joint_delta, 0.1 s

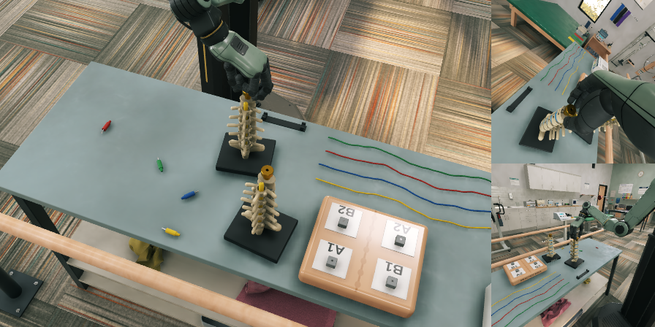R joints 73 21 92 40 -110 -78, 335 -433 265, 0 0 -100, 94 34 0, 31, tips 19 31 149, 30 81 150, 8 81 149, -13 48 79. Torso joints 825. Base. Camera 867 -1078 1097, -38 46 -81, 77 64 1

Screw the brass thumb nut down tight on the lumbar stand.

R498515473506479461499t500500500i500500500m500500500r500500500 B500500500
